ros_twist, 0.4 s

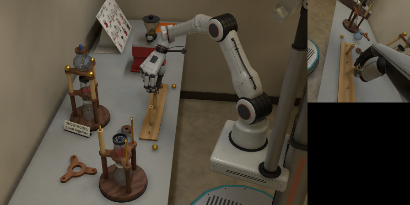R 587 -179 138, 1 0 -100, 24 97 0, 11, tips 22 50 176, 34 83 178, 9 81 178, -14 59 80, -31 59 72. Base. Camera -57 1322 1244, 32 -74 -59, -92 -39 -1

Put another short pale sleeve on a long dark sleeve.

twist: {linear: {x: -0.002, y: 0.091, z: 0.128}, angular: {x: 0.01, y: 0.02, z: 0.07}}
gripper: {position: 0.000}
thumb: {thumb_x: 0.000, thumb_y: 0.005, thumb_z: 0.000}
index: {index_x: 0.000, index_y: 0.000, index_z: 0.000}
middle: {middle_x: 0.000, middle_y: 0.000, middle_z: 0.000}
ring: {ring_x: 0.000, ring_y: 0.000, ring_z: 0.000}
little: {little_x: 0.000, little_y: 0.000, little_z: 0.000}
cmd_vel: {linear: {x: 0.000, y: 0.000}, angular: {z: 0.000}}
